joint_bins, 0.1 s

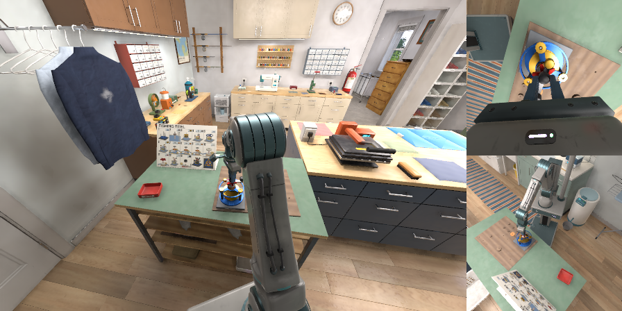R joints -1 24 -8 100 4 55 -104, 570 -53 999, 1 0 -100, 100 8 1, 22. Torso joints 509. Base. Camera 24 122 1540, 78 -26 -57, -31 -95 0

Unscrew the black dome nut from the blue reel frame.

131 128 132 128 127 128 106 0 128 128 128 128
